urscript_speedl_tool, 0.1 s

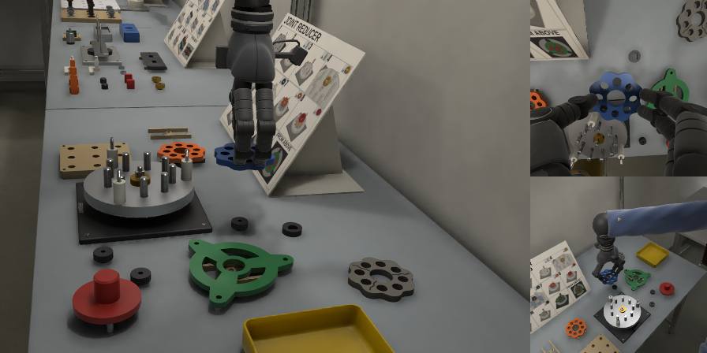R -5 316 815, 2 100 -1, 19 -1 -98, 65, tips 0 -45 171, 15 43 172, -15 43 172. Base. Camera 450, 3 41 91, 100 -8 0

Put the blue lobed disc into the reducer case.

speedl(in_tool([-0.228, -0.061, -0.024, 0.00, -0.04, -0.16]), a=5)
rq_move(171)
set_thumb([0.000, 0.000, 0.000])
set_index([0.000, 0.000, 0.000])
set_middle([0.000, 0.000, 0.000])
set_base([0.000, 0.000, 0.00])
